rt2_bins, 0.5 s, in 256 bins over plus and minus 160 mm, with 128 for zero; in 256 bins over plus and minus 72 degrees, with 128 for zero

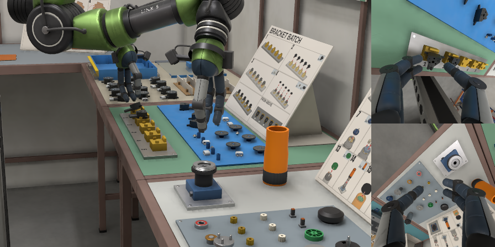R 333 -441 993, 0 0 -100, 55 84 0, 38, tips 0 -28 145, 12 27 147, -12 27 147. L 313 261 876, 13 -38 -91, 24 -88 40, 42, tips 0 30 145, 12 -29 147, -12 -29 146. Base. Camera 13 -1514 1311, 24 93 -28, 97 -25 2

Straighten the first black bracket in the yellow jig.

0 128 128 128 128 128 128 177 128 128 128 128 128 128 128 128 128 129 122 116 130 127 120 171 128 128 128 128 128 128 128 128 128 128 128 128
